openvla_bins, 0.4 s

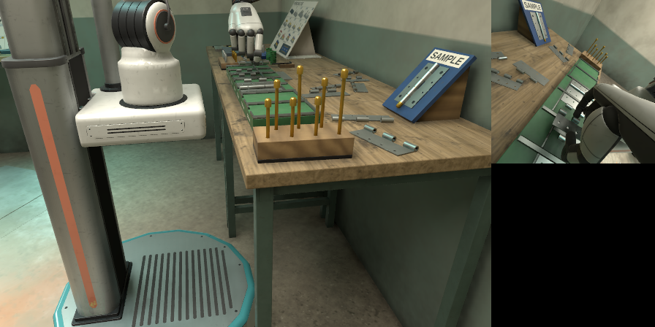R 27 -340 1197, 4 86 51, 15 50 -85, 20, tips 23 38 155, 24 94 156, 9 64 89, -14 61 79, -31 59 72. Base. Camera 1118, -2 -90 -43

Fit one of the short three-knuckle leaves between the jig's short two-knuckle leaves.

113 136 156 132 129 128 9 128 128 128 128 128 128 128 128 128 128 128 128 128 128 128 128 128 128
